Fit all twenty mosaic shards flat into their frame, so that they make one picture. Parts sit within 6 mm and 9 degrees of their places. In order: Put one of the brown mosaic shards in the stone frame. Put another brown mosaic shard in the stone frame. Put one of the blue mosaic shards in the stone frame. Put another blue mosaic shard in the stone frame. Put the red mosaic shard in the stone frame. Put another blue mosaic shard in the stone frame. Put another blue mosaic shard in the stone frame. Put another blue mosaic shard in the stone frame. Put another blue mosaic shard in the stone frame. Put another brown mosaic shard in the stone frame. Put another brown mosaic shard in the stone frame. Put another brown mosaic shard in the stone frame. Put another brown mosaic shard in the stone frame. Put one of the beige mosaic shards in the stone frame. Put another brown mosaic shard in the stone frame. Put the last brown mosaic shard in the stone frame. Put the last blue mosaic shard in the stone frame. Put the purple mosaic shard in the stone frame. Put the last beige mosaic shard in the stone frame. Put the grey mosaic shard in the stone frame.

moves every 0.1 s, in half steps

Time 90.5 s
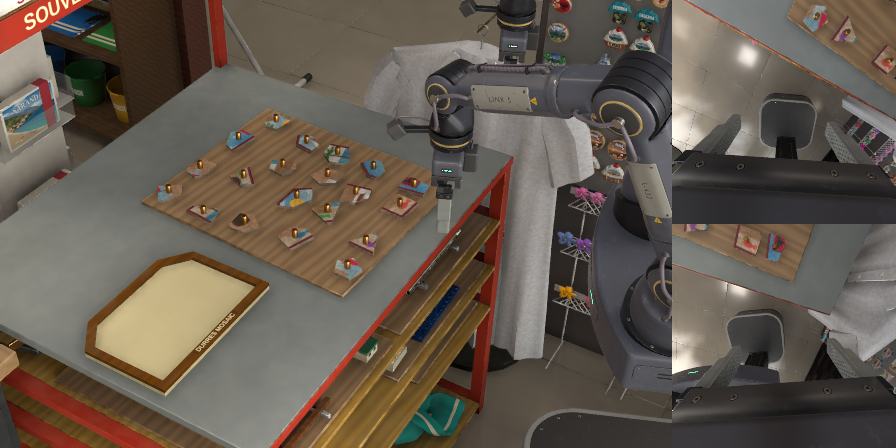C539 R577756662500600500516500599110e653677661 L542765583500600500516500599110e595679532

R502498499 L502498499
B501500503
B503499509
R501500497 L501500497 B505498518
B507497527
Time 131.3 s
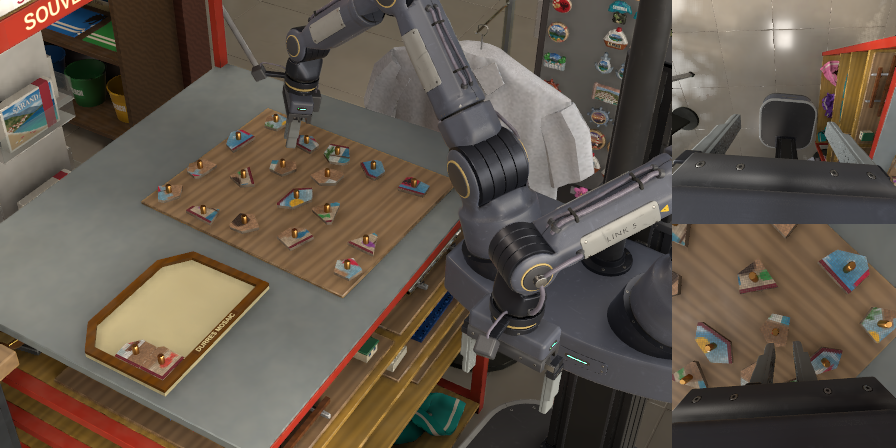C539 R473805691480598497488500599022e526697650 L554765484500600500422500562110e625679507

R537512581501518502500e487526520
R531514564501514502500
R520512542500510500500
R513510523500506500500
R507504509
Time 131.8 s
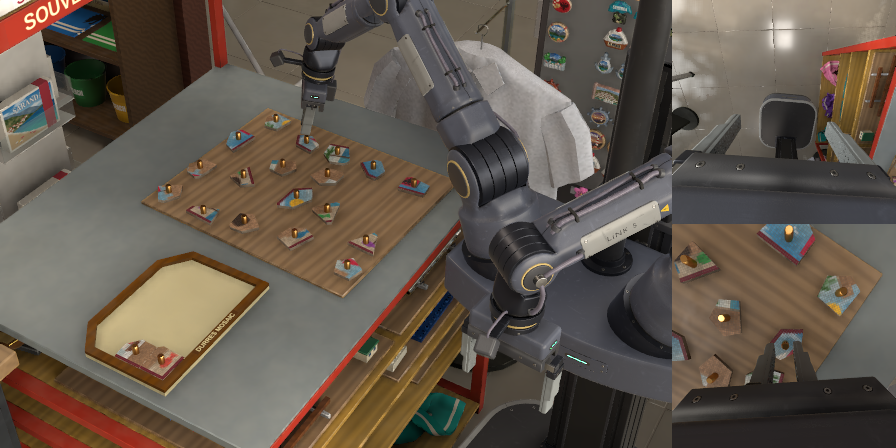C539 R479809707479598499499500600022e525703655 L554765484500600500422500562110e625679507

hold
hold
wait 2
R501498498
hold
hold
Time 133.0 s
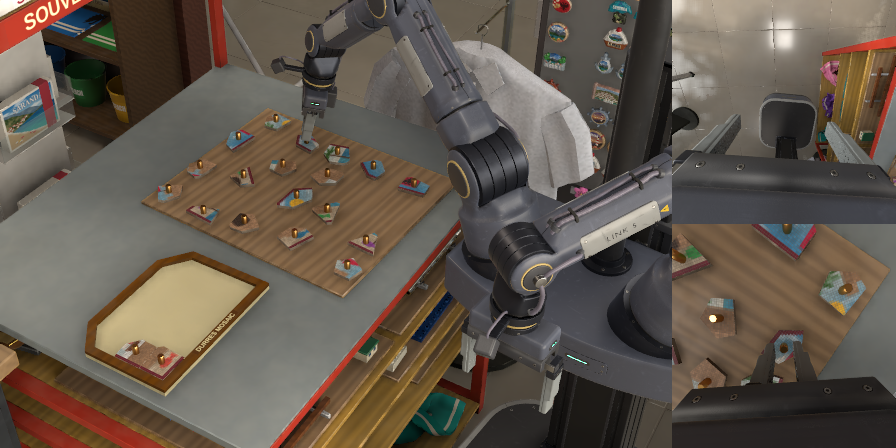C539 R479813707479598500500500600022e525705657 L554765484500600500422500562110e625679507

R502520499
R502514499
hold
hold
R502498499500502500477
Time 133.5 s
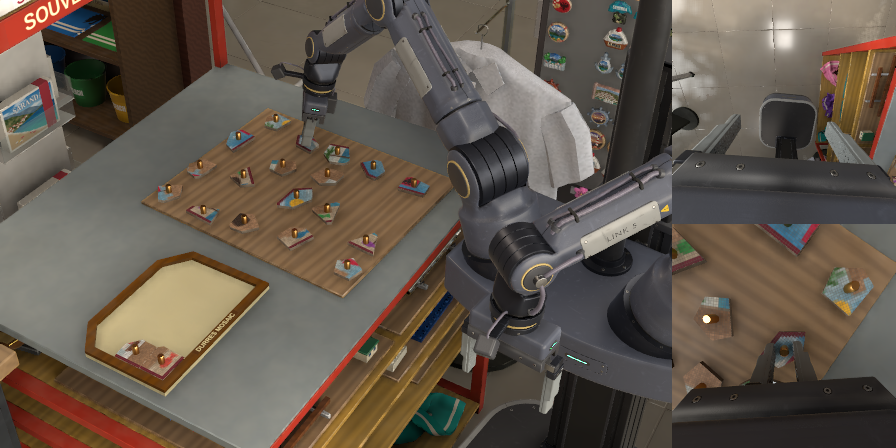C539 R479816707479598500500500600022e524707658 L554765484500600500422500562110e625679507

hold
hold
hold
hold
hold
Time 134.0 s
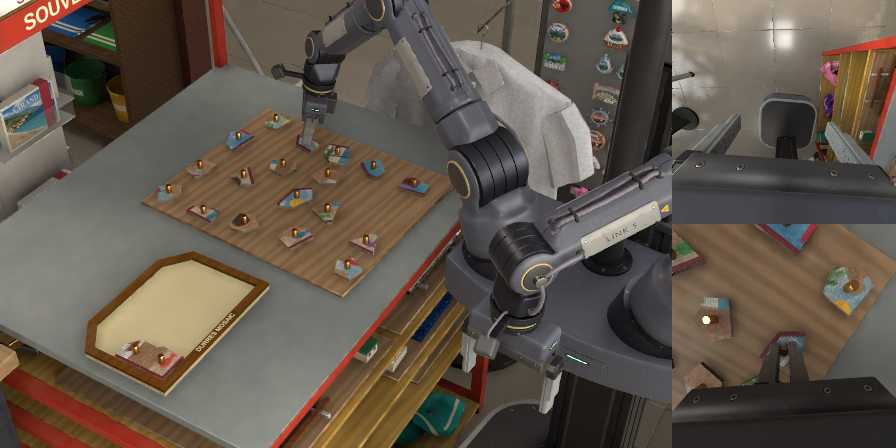C539 R479816707479598500500500600010e524707658 L554765484500600500422500562110e625679507

hold
hold
R502480499
R501460496
R492444479500498500500
R478438458
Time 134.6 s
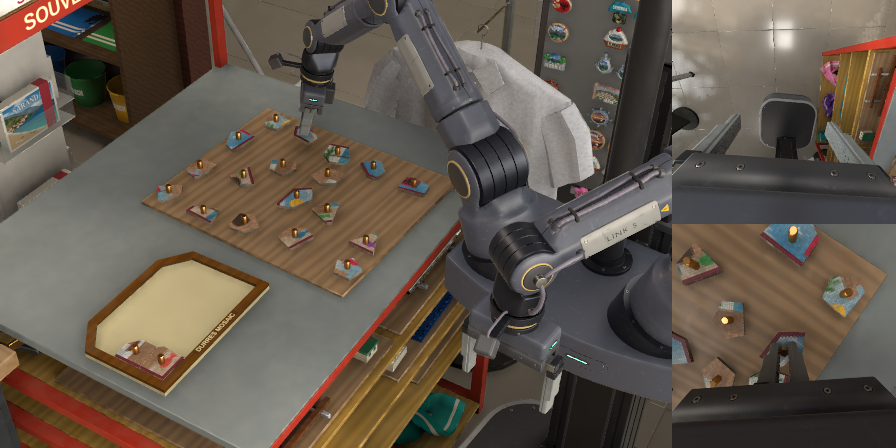C539 R478807704479598500500500600010e525702654 L555765484500600500422500562110e625679507

R464454431500496500500
R455476413
R451492406500496500500
R449498406500496500500
R448498405498496501500
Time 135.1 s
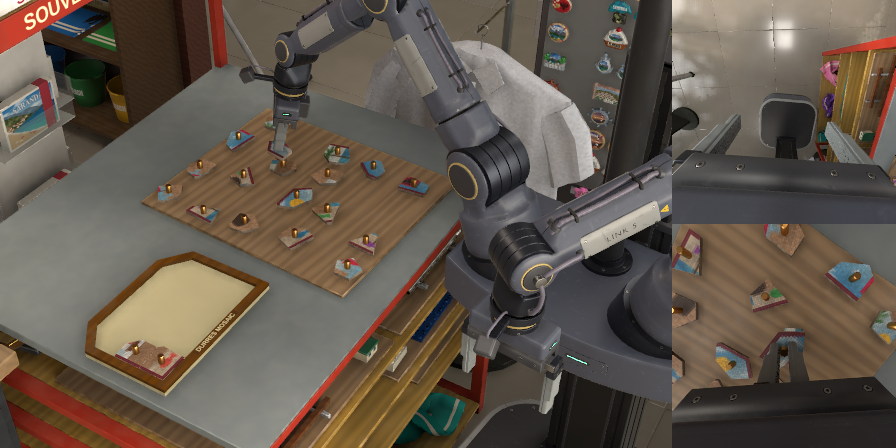C539 R464803680480598500496500600010e521694642 L554765484500600500422500562110e625679507

R451498406498496501500
R453498407500496500500
R451498408501496502500
R451498408501496502500
R451498406500496500500
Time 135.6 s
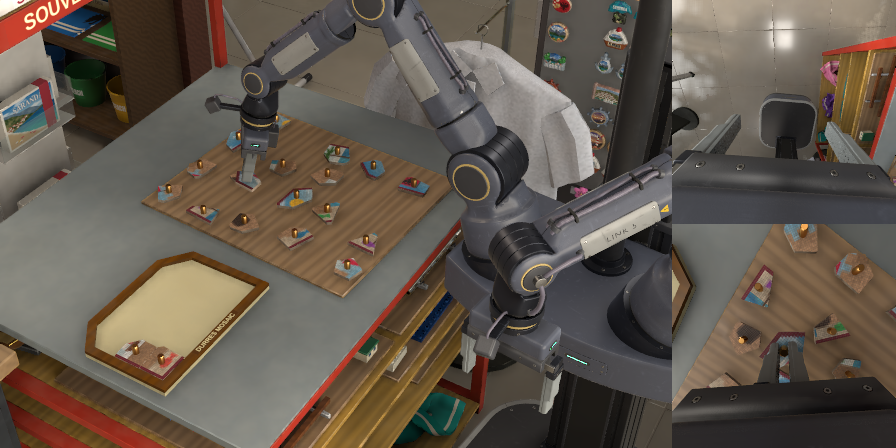C539 R450803654479598499493500600010e517692633 L554765484500600500422500562110e625679507

R451498408500496500500
R450498404498496501500
R451498408
R451496408500496500500
R451498408500496500500
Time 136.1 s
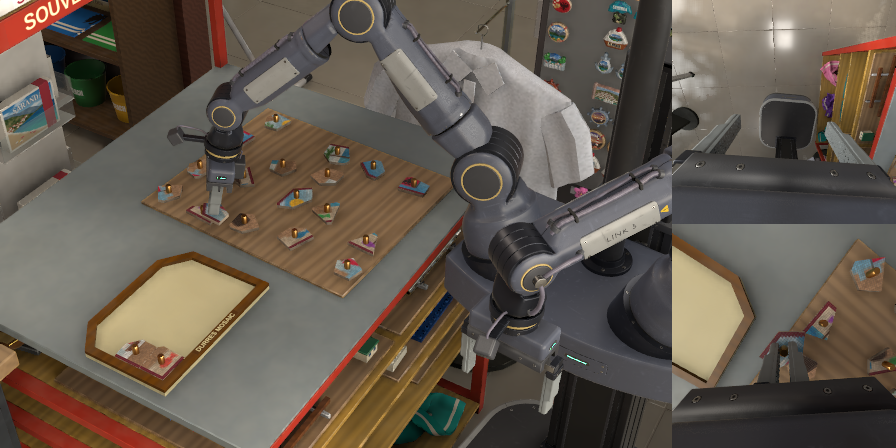C539 R436803628480598498489500599010e509694625 L554765484500600500422500562110e625679507

R450498404501496502500
R451498406501496502500
R451496406498496501500
R451498406498496501500
R451498408
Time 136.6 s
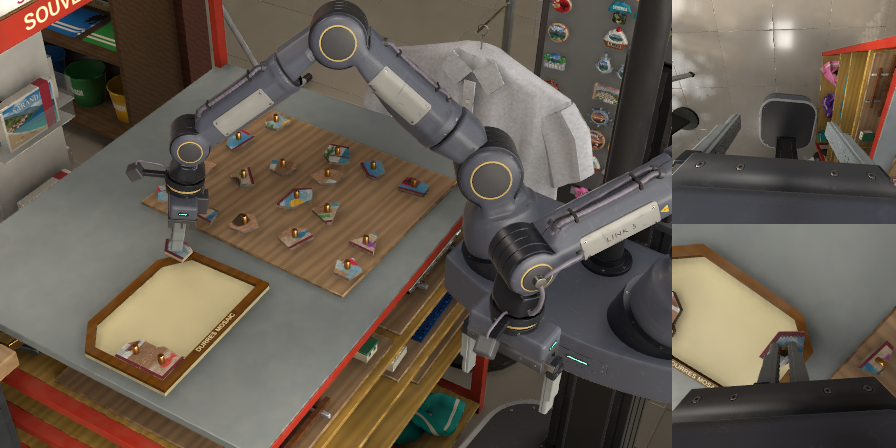C539 R422803602480598497486500599010e499700614 L554765484500600500422500562110e625679507

R451498408501496502500
R450496404
R450498404500496500500e462548455
R451500406500496500500
R452504410498496501500
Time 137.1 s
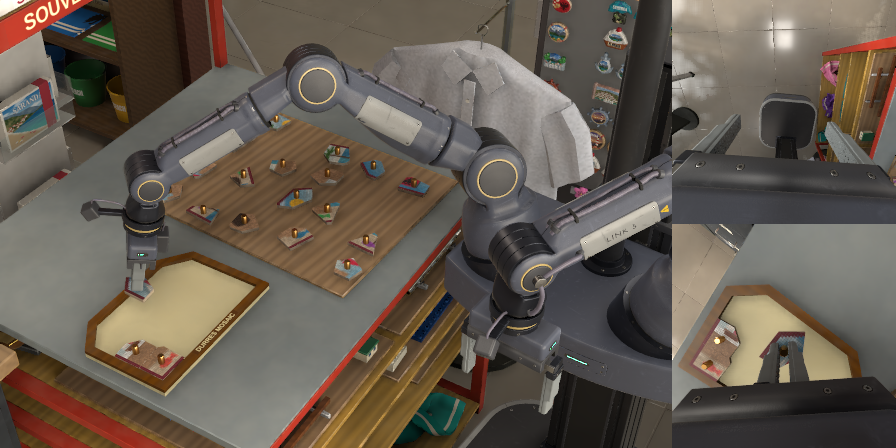C539 R408804576480598497483500598010e489712601 L554765484500600500422500562110e625679507

R451508408499496502500
R459516420501496502500
R467522436
R478518460
R490510480499498502500
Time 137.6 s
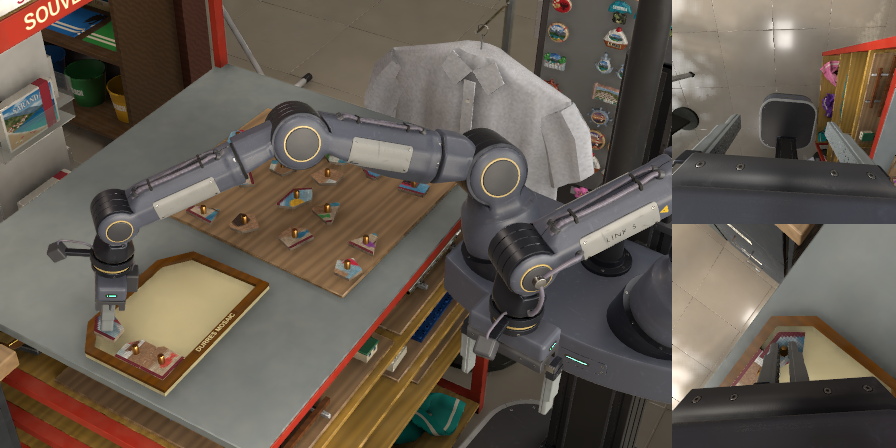C539 R398809559480598496480499598010e482730587 L554765484500600500422500562110e625679507

R498502492
R501498498
hold
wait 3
R505496503
hold
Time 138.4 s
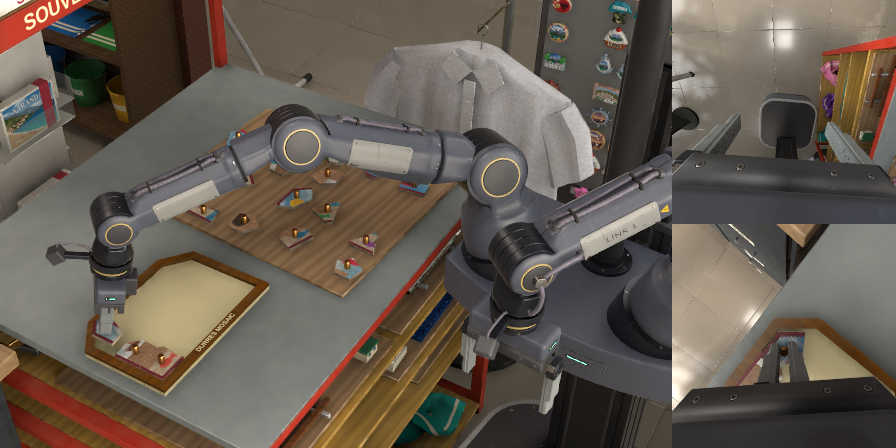C539 R398809558479598496479500598010e482731587 L554765484500600500422500562110e625679507

hold
hold
R502508501500502500500
R502520501
R502524501500502500500
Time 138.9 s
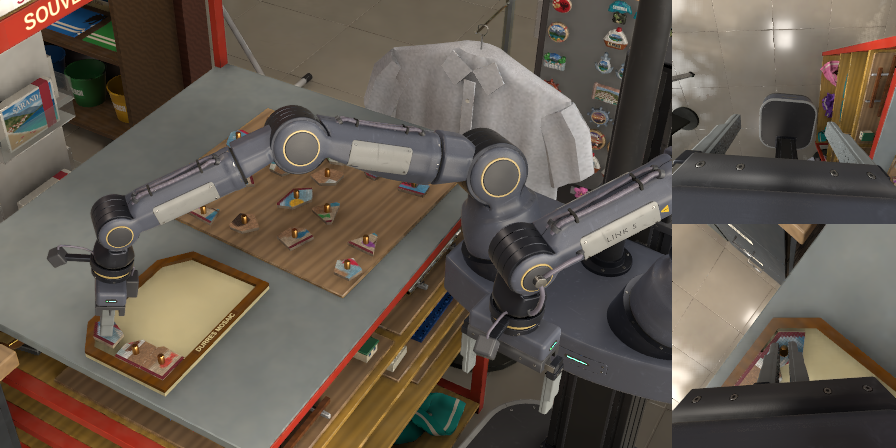C539 R398812559479598496480500598010e481732586 L554765484500600500422500562110e625679507

R502520499
R501514498
R501510498
R502506499
R502502499500500500513
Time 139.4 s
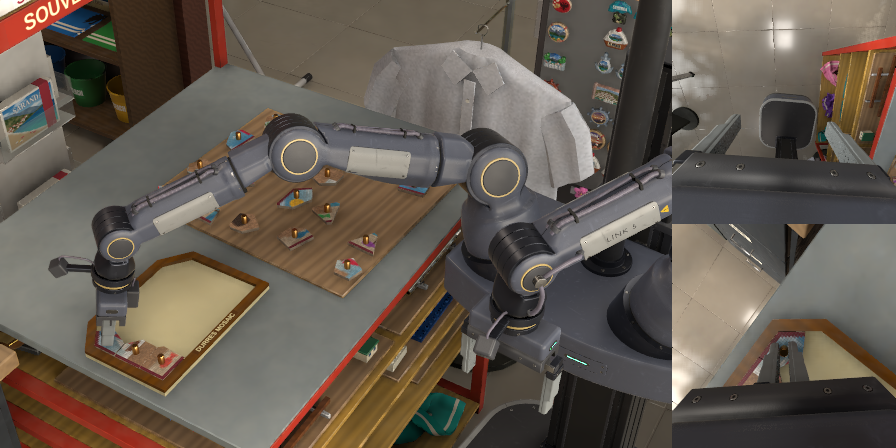C539 R398816558479598496481500598010e481735586 L554765484500600500422500562110e625679507

hold
hold
hold
R504498501
hold
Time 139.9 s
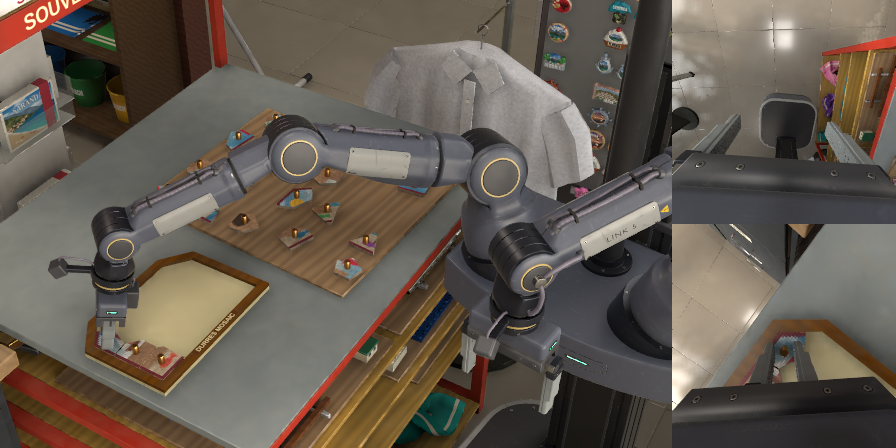C539 R398816558480598496481500598023e481735586 L554765484500600500422500562110e625679507

hold
hold
R502480499
R505460505
R523448523
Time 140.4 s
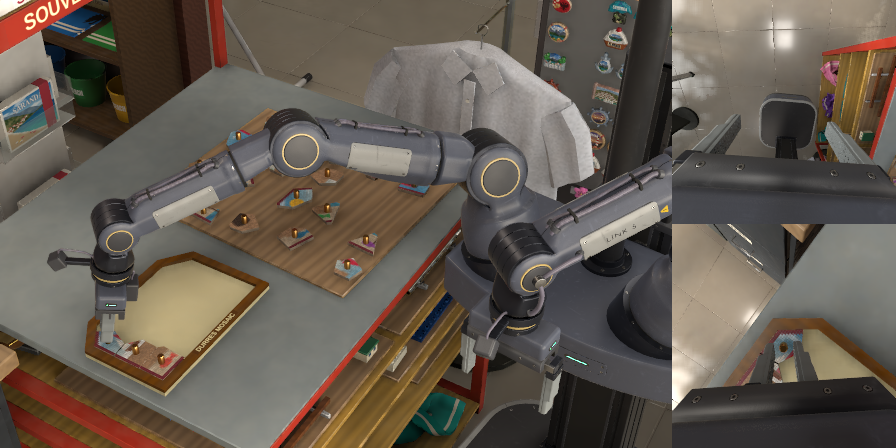C539 R398811559479598496481500598023e481733586 L554765484500600500422500562110e625679507

R545448543500502500500
R564462563
R573482573500504500500
R576494578500504500500
R576498576500504500500
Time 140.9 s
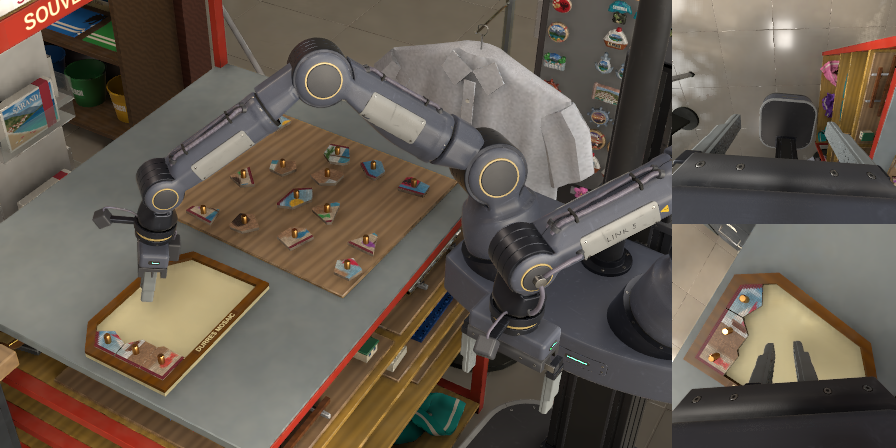C539 R416805577478598497484500599023e491709599 L554765484500600500422500562110e625679507

R576498578
R579498580500504500500
R576498576
R576498578500504500500
R576498576
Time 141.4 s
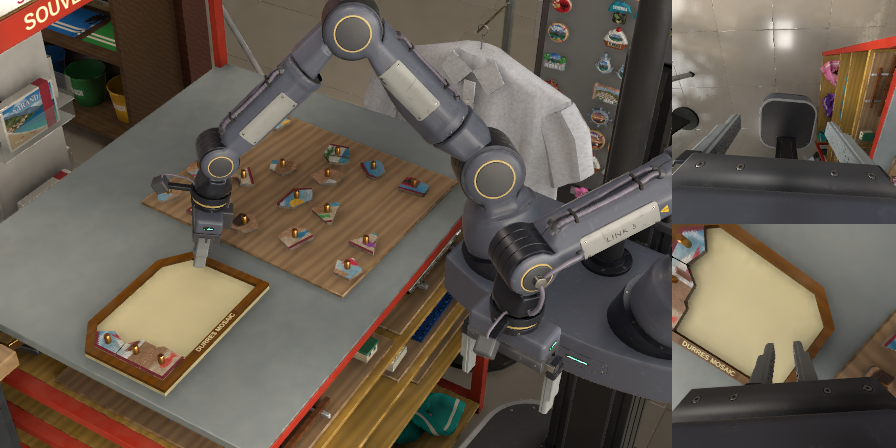C539 R436805599478597497487500599023e504695611 L554765484500600500422500562110e625679507

R576498576500504500500
R576498578
R577498580501504502500
R574498577
R576498576500504500500
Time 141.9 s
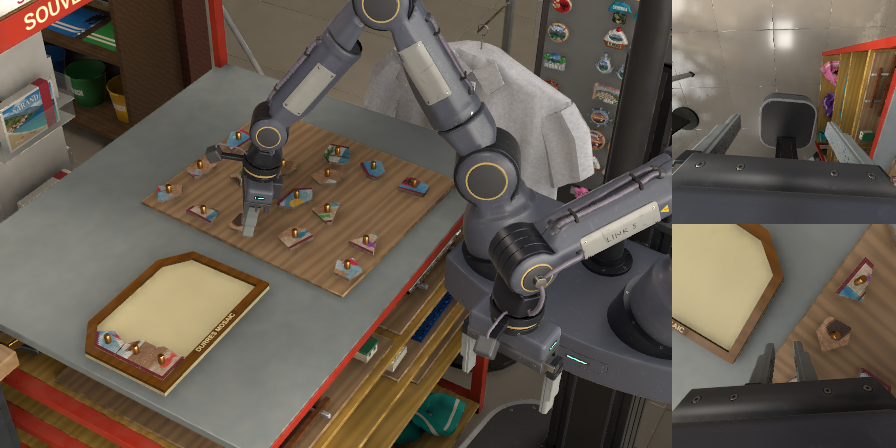C539 R456805620476597498490500600023e517687620 L554765484500600500422500562110e625679507

R576498576
R574498577500502500500
R577498580500504500500
R576498578501504502500
R574498577
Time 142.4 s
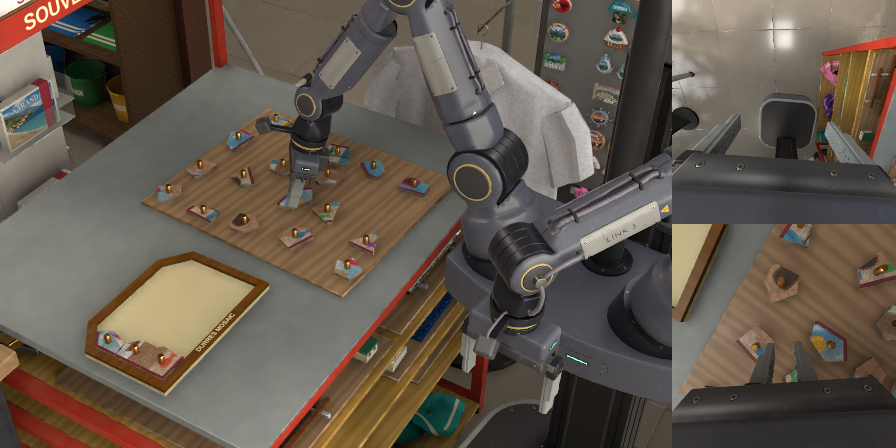C539 R476805642475597498494500600023e529682624 L554765484500600500422500562110e624679507

R574498579502502499500
R577498580500504500500
R577498580
R576500576500502500500
R578502578502504499500
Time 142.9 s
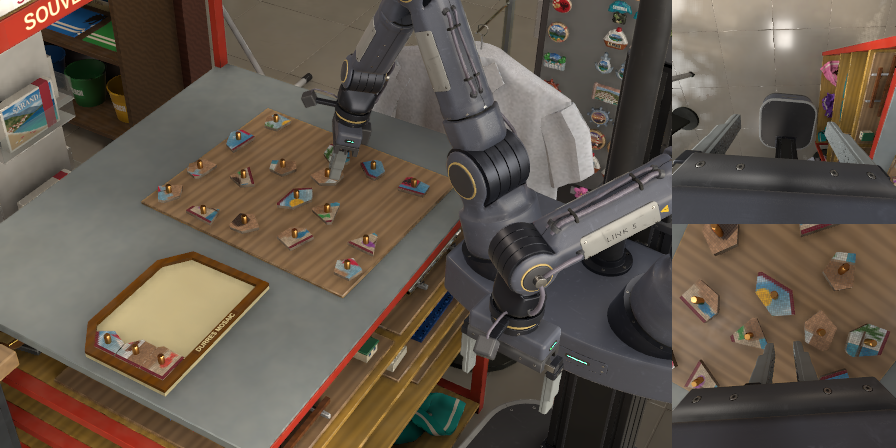C539 R497805663475597499497500600023e532681627 L554765484500600500422500562110e624679507

R576504576
R573506575501502502500e488518530
R565512567501502502500e482522532
R551516554500502500500e482524532
R538514537e487518527
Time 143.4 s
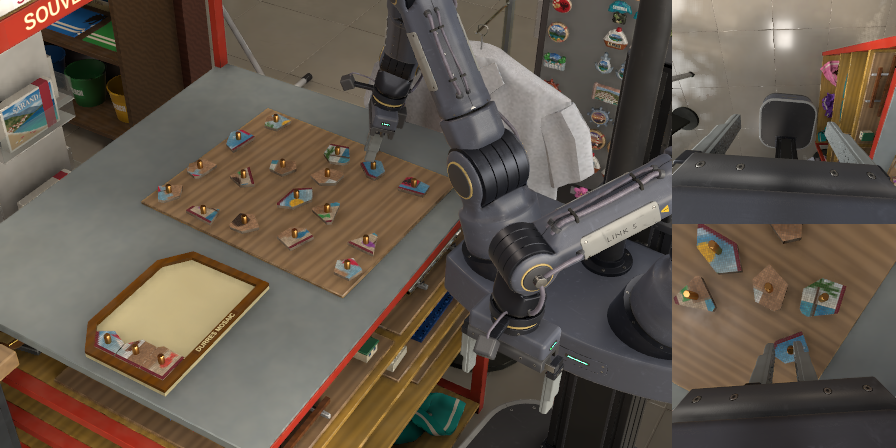C539 R513808681474597500500500600023e530686636 L554765484500600500422500562110e625679507

R520508519
R510504507
hold
hold
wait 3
R501500498
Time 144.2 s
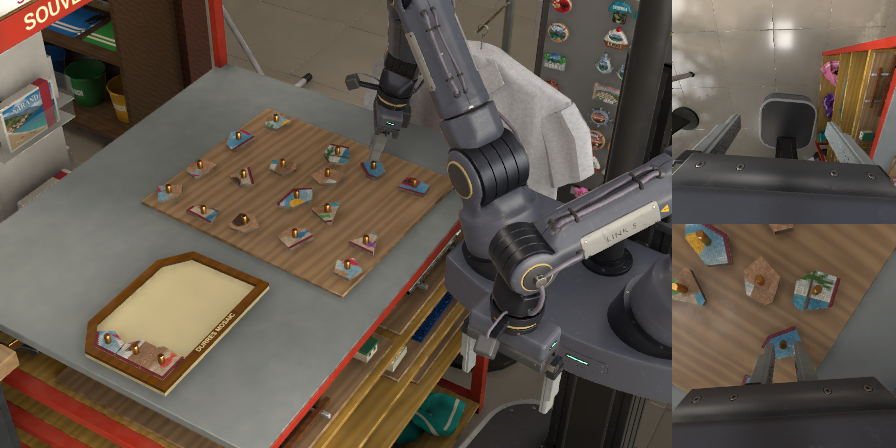C539 R515809683474597500500500600023e529688638 L554765484500600500422500562110e624679507

hold
hold
hold
R500508500
R500520500
R501524498
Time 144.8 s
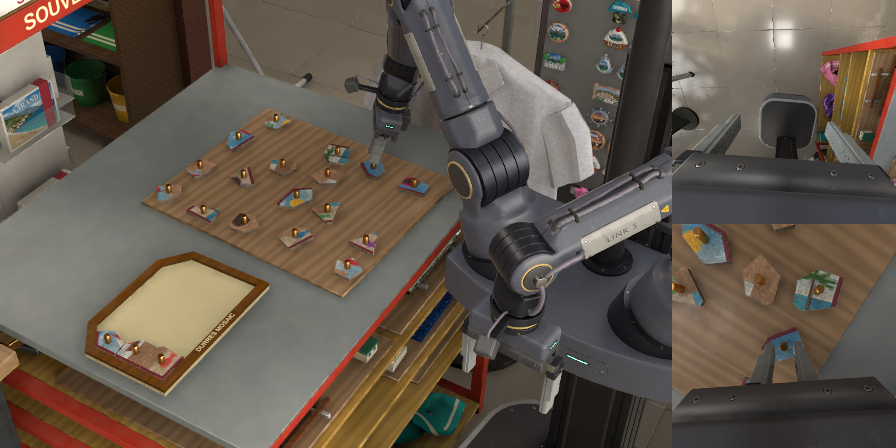C539 R515811682474597500500500600023e528689640 L554765484500600500422500562110e624679507

R502524499
R502520499e487514512
R502514499e485512506
hold
R502500499
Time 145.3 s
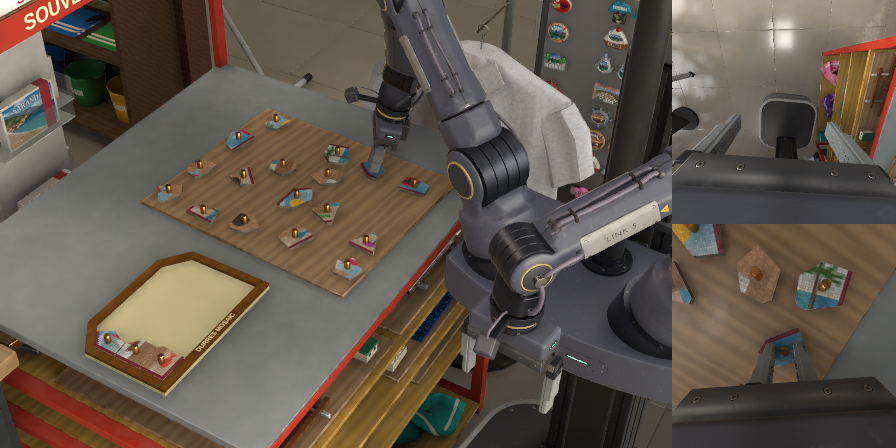C539 R515816682474597500500500600023e526692643 L554765484500600500422500562110e624679507

hold
R502498499501500502477
hold
hold
hold
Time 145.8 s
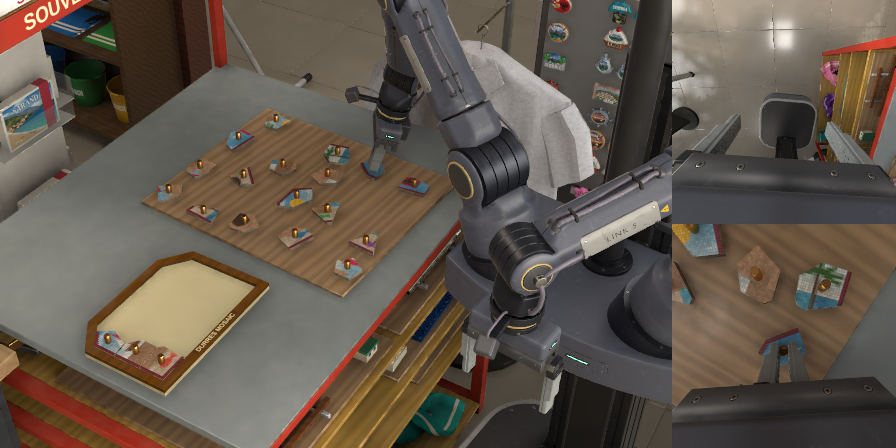C539 R515816682474596500500500600010e526692643 L554765484500600500422500562110e624679507

hold
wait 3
R502480499
R499460498
R482444482500504500500
R462440463500508500500
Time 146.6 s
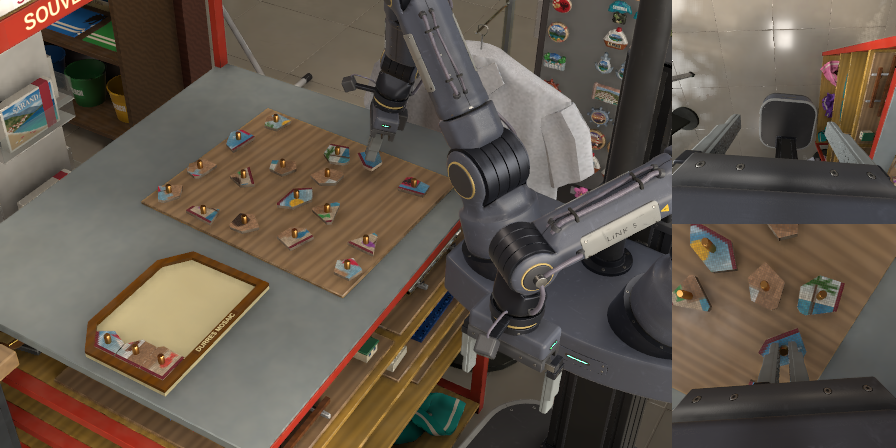C539 R512807680474597501502500600010e528688636 L555765484500600500422500562110e624679507

R442454442500512500500
R429480433500516500500
R424492428500516500500
R423496426498516501500
R422498424498516501500
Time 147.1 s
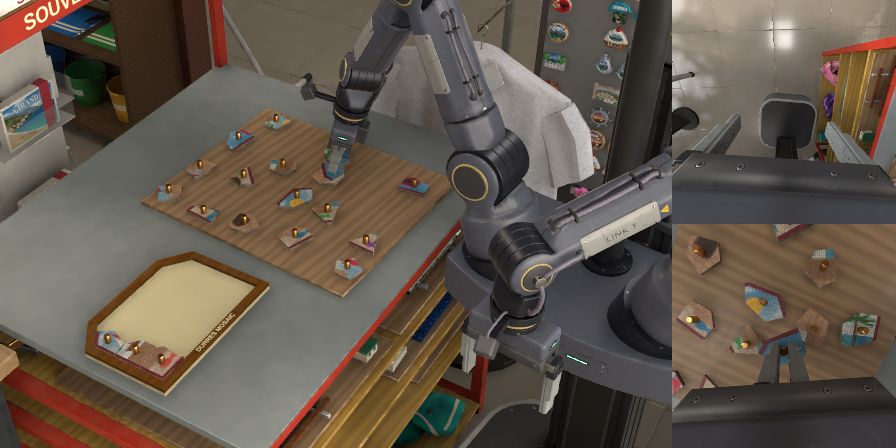C539 R492803661475597504516500599010e531681624 L554765484500600500422500562110e624679507

R420500423499516502500
R421498425501518502500
R420498423500518500500
R422498424498516501500
R423498426499516502500
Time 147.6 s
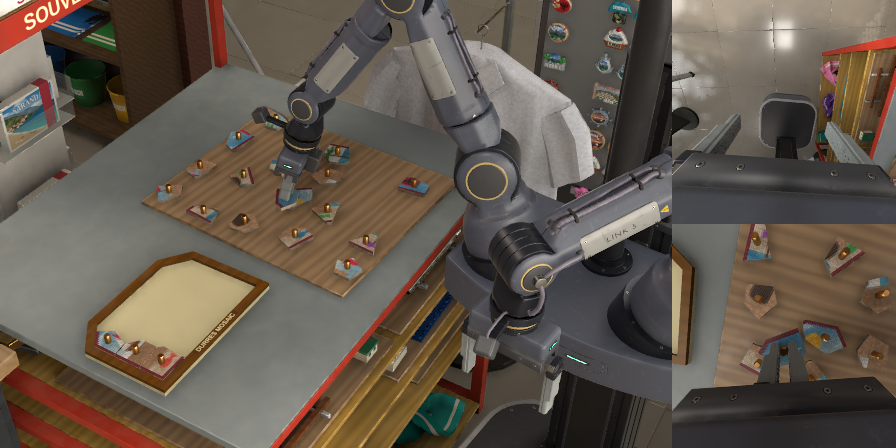C539 R469803640476597508530500595010e527682619 L554765484500600500422500562110e624679507

R425498426499518502500
R422498422498518501500
R425496426500516500500
R424496424500516500500
R422498424499518502500
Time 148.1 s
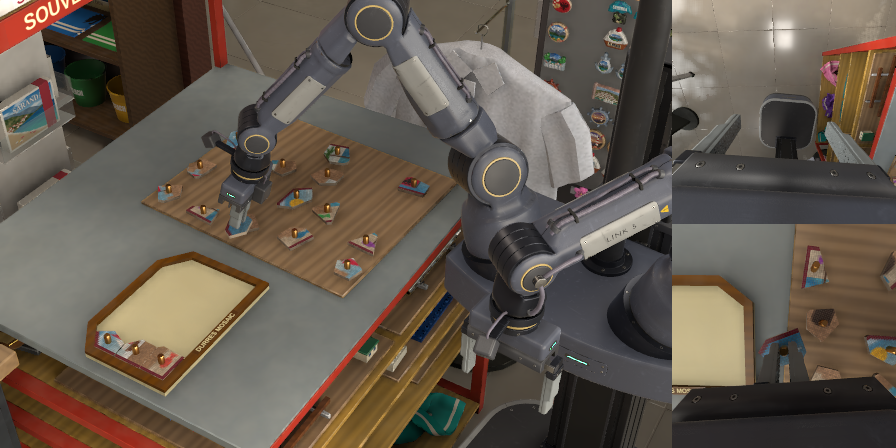C539 R448803619477597512545500589010e514686608 L554765484500600500422500562110e625679507

R423498426499518502500
R425498426500516500500
R424498424500516500500
R422498424501516502500
R422498424499516502500
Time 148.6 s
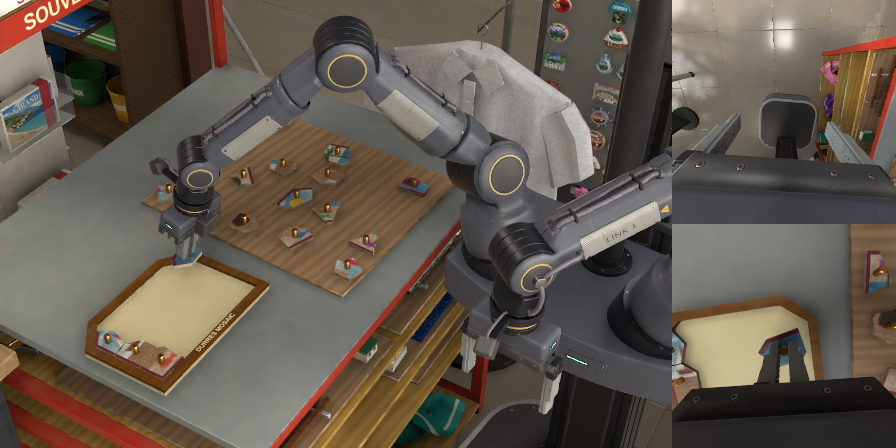C539 R426803598479597516559499581010e501697593 L554765484500600500422500562110e625679507

R425498428498514501500
R425498428500514500500
R423502426501516502500
R424508428499516502500
R435516437499512502500
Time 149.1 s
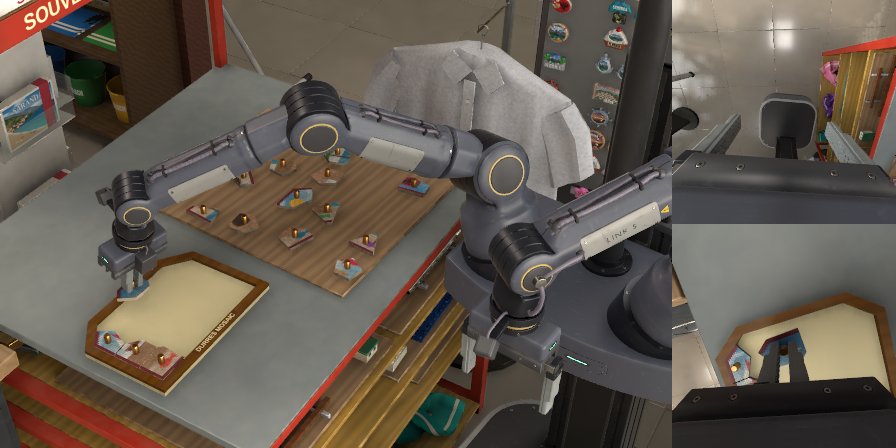C539 R405805578482597518570500571010e489717580 L554765484500600500422500562110e625679507

R446522449501510502500
R465516466501506502500
R482510482499504502500
R494502493
hold
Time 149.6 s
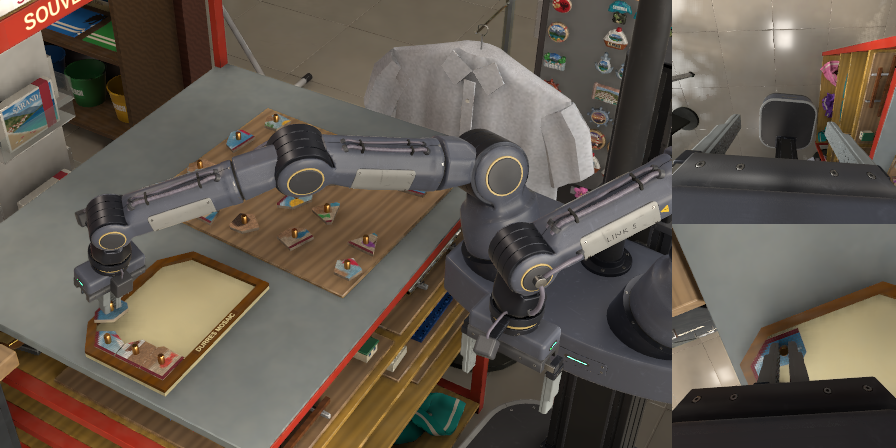C539 R398809571482597519573500568010e483734576 L554765484500600500422500562110e625679507

hold
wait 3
R504494501
hold
hold
hold
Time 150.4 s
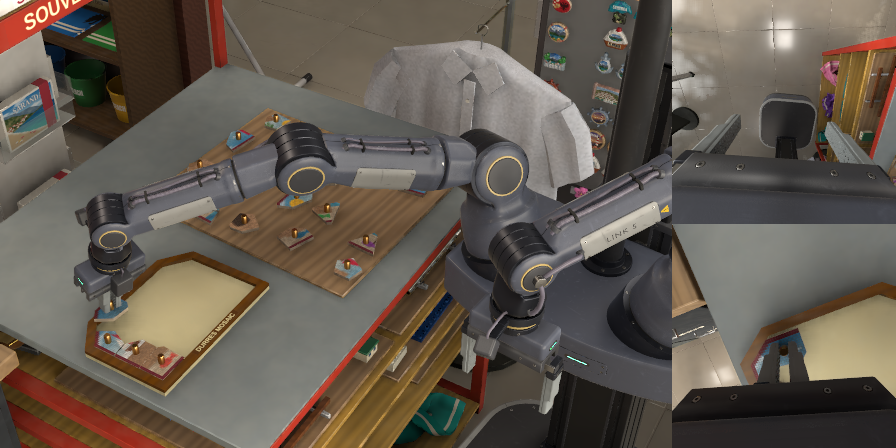C539 R398809572482597519573500568010e483734576 L554765484500600500422500562110e625679507

R502508501
R503520503
R505526503
R504522501
R502514499
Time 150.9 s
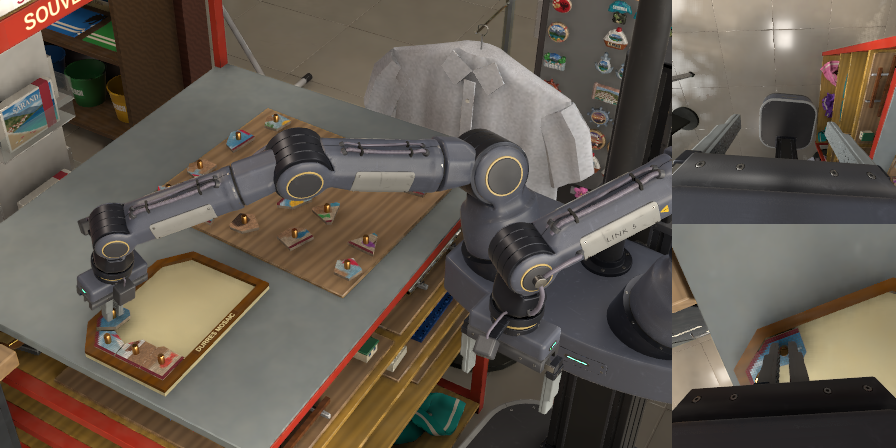C539 R398815572482597519573500568010e483736576 L554765484500600500422500562110e625679507

R498508499
R499506498
R502502499500500500513
hold
R502498501
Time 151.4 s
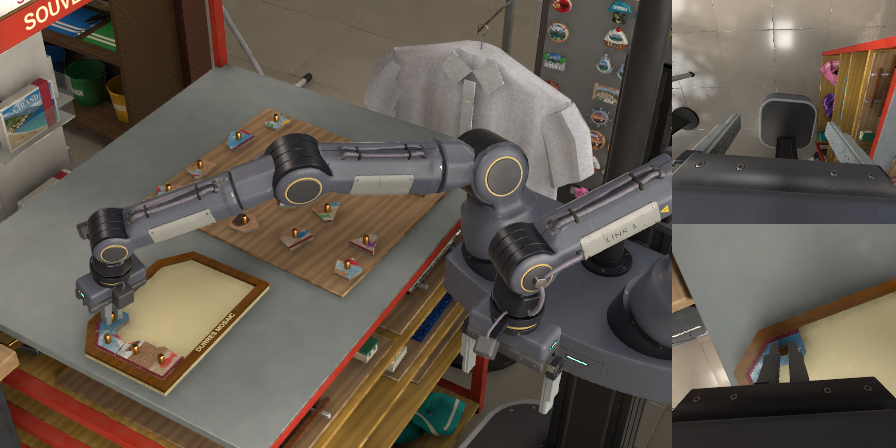C539 R397816572482597519573500568016e482739576 L554765484500600500422500562110e625679507

hold
hold
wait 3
R504478501
R507458502500498500500
R527450515500494500500
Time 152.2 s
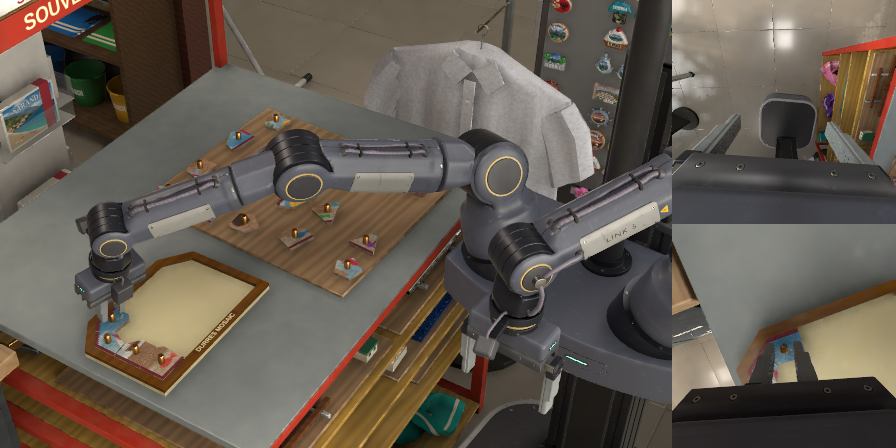C539 R397812572482597519573500568023e483736576 L554765484500600500422500562110e625679507

R549452532498490499500
R570462549497484497500
R585480559497482497500
R597494562496480495500
R599498563498480494500e545420556
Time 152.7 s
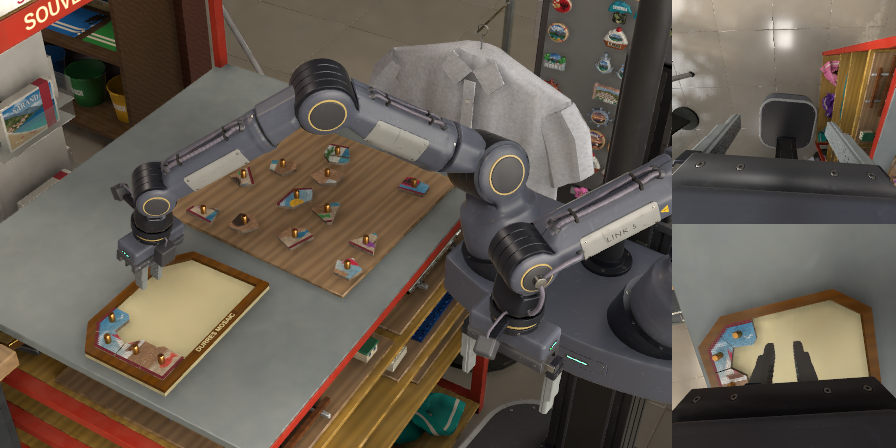C539 R416805585482597514562501578023e494707584 L554765484500600500422500562110e625679507

R597500564498480494500
R595500563496480495500
R595500565498480494500
R597498564498480494500
R597498562498480494500
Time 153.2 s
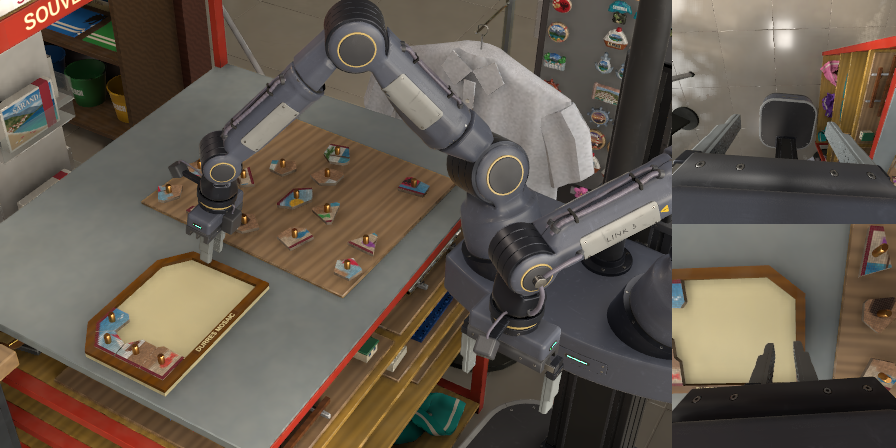C539 R442805602484598508545500589023e507691601 L554765484500600500422500562110e625679507

R595498563498480494500
R593498563498480494500
R595498565498480494500
R595498563498480494500
R593498563498480494500
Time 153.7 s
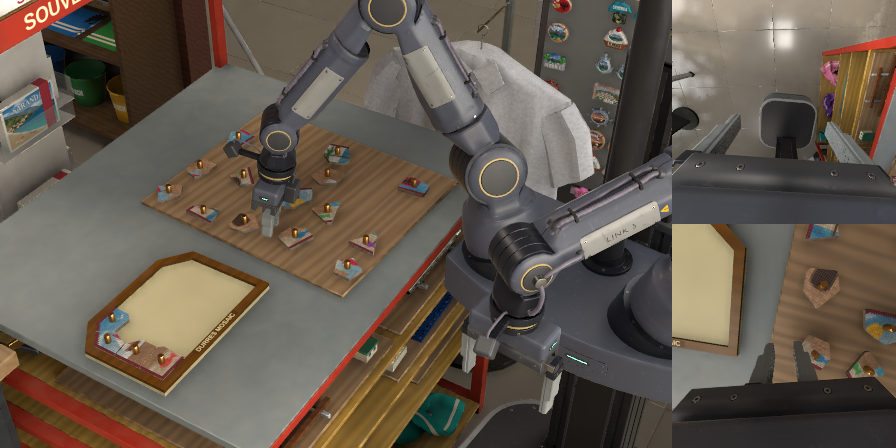C539 R467805620487599503527500596023e521683614 L554765484500600500422500562110e625679507

R595500565500478494500
R597500564500478494500
R595498563500480494500
R595498565501480496500
R596498566501478496500
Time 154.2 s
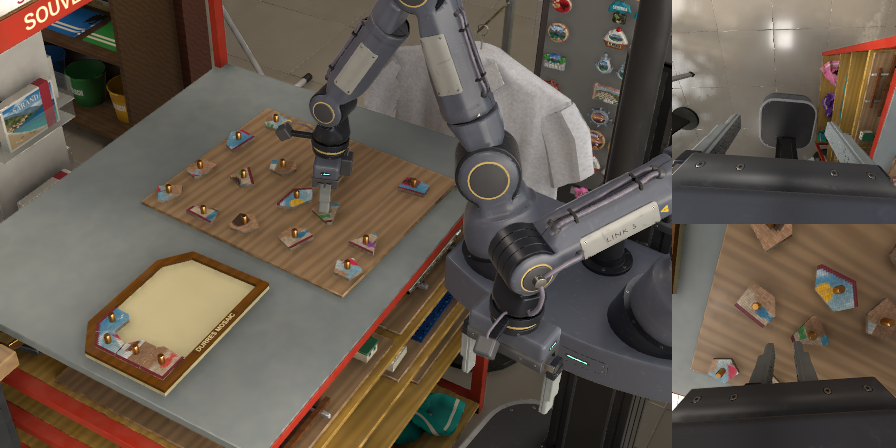C539 R493805637492600501508500600023e533678619 L554765484500600500422500562110e624679507

R596500566500478494500
R596500566500478494500
R596500566500478494500
R595502565500478494500
R593506565502478493500
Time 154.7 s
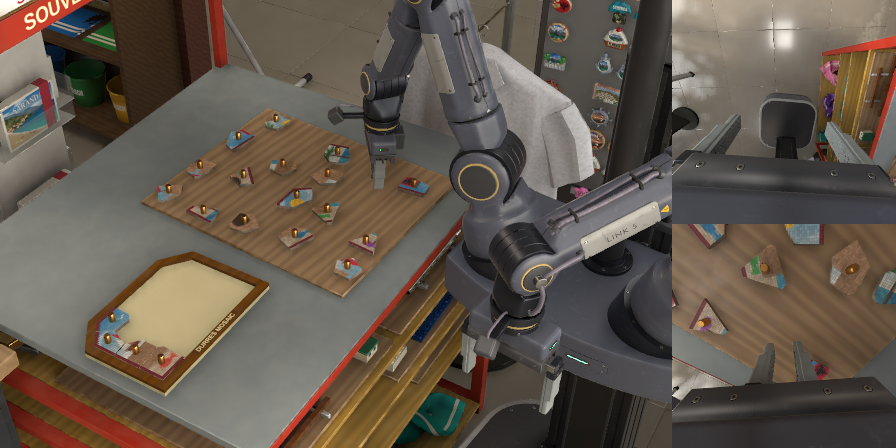C539 R519805655496600499488500599023e535678620 L554765484500600500422500562110e624679507

R588512560503478495500
R575518552501482496500
R552516535501488496500
R531512522501492498500
R515508508
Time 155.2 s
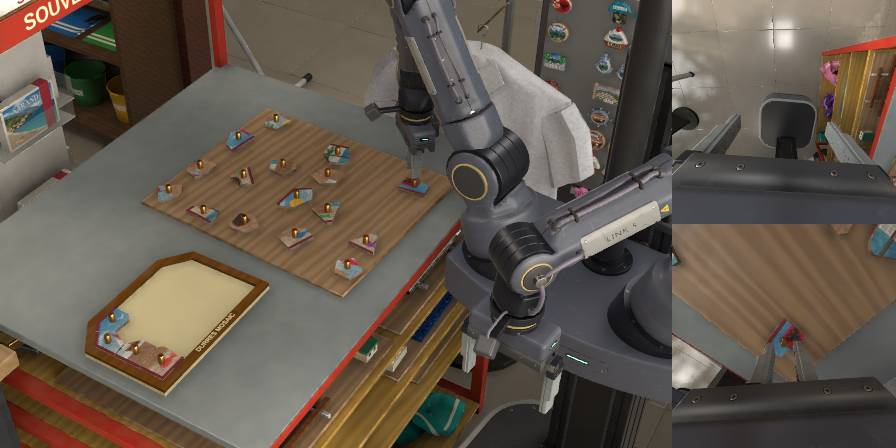C539 R535809667500600500475500597023e528683627 L554765484500600500422500562110e624679507

R507502502
hold
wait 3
R502500499
R500502500
hold
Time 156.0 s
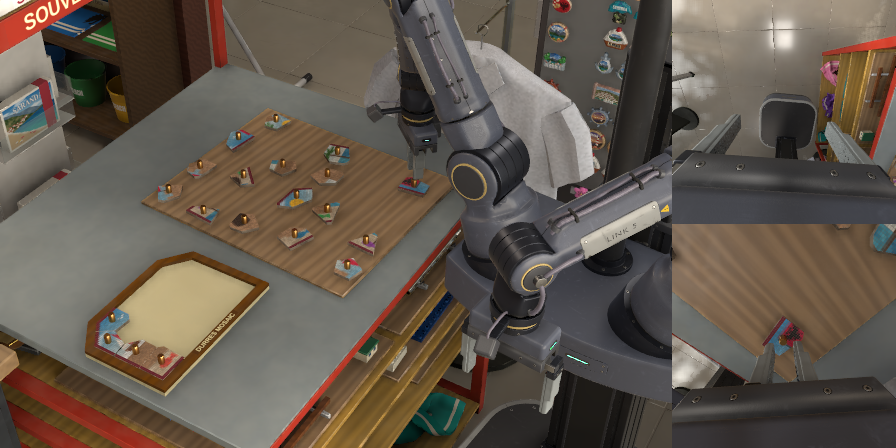C539 R536809667500600500475500597023e527684628 L554765484500600500422500562110e624679507

hold
hold
R501508498
R499520498
R499526498
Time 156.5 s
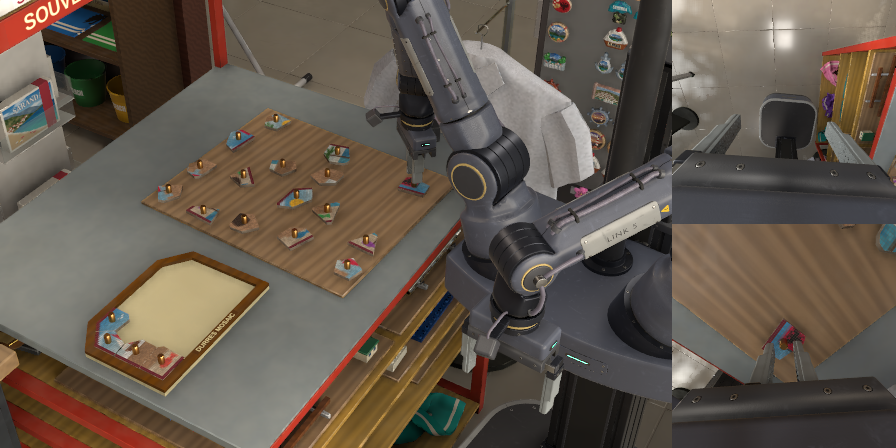C539 R535813667500600500475500597023e525685629 L554765484500600500422500562110e624679507

R502524499
R504520499
R502514499
hold
hold
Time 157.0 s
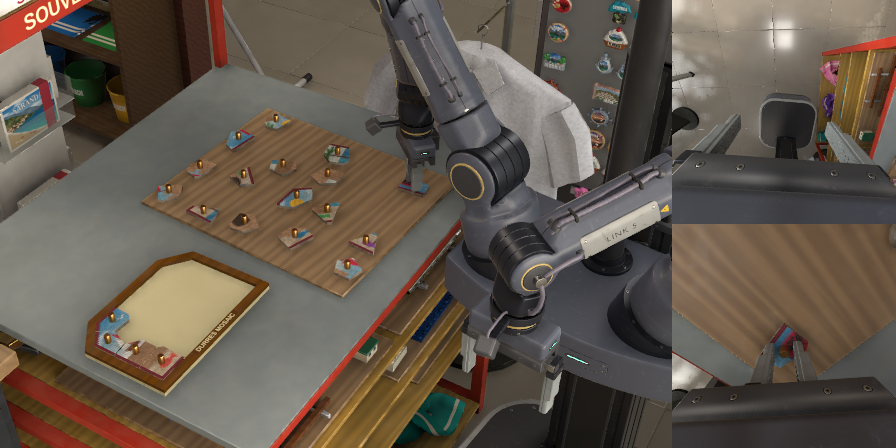C539 R535817667500600500475500597023e523688633 L554765484500600500422500562110e624679507

hold
R504498499500500500477
hold
R502500501
hold
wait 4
